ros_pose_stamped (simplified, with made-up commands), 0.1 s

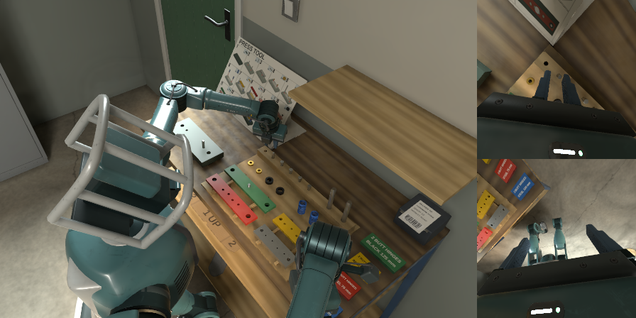R 375 -181 337, 0 0 -100, 0 -100 0, 110. L 458 513 107, 17 29 -94, 86 -51 0, 24. Base. Camera 194 -481 1055, 10 70 -71, 99 -14 0
right_pose: {position: {x: 0.3748, y: -0.1815, z: 0.3368}, orientation: {x: 1.000, y: 0.000, z: 0.000, w: 0.000}}
right_gripper: {position: 0.1100}
left_pose: {position: {x: 0.4575, y: 0.5135, z: 0.1073}, orientation: {x: -0.856, y: -0.487, z: -0.148, w: 0.087}}
left_gripper: {position: 0.0235}
base: {forward: 0.0000, left: 0.0000, turn_left: 0.000}

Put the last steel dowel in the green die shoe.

right_pose: {position: {x: 0.3747, y: -0.1814, z: 0.3369}, orientation: {x: 1.000, y: 0.000, z: 0.000, w: 0.000}}
left_pose: {position: {x: 0.4674, y: 0.5093, z: 0.0943}, orientation: {x: -0.861, y: -0.480, z: -0.149, w: 0.084}}
base: {forward: -0.0001, left: 0.0002, turn_left: 0.000}
